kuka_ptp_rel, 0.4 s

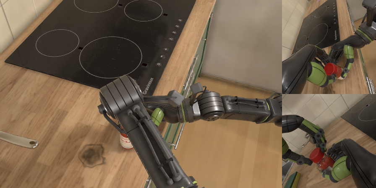R joints 28 3 -33 95 0 -38 100, 604 60 53, 44 87 -24, 89 -45 -1, 35, tips 15 19 124, 22 69 125, 4 70 125, -12 69 122, -28 88 110. L joints 87 23 -74 65 97 -70 -29, 599 61 104, 0 2 -100, -38 92 2, 32, tips 15 -22 124, 21 -68 125, 4 -69 125, -12 -63 122, -28 -65 109. Torso joints 403. Camera 412 507 737, 22 -63 -74, -94 -34 1

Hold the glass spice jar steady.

R: PTP_REL {A1 -0.17, A2 0.02, A3 0.01, A4 -0.06, A5 -0.10, A6 0.23, A7 0.01}
R: GRIP(20.7)
L: PTP_REL {A1 0.58, A2 -2.77, A3 -0.15, A4 -7.30, A5 5.89, A6 -4.08, A7 -13.89}
L: GRIP(36.5)
L: SET_thumb({thumb_x -1.3, thumb_y 17.5, thumb_z 3.3})
L: SET_index({index_x 0.9, index_y -15.2, index_z 3.1})
L: SET_middle({middle_x 0.0, middle_y -9.8, middle_z 2.1})
L: SET_ring({ring_x 0.0, ring_y -4.1, ring_z 0.0})
L: SET_little({little_x -0.1, little_y -3.7, little_z 0.0})
SET_torso({t1 1.6})
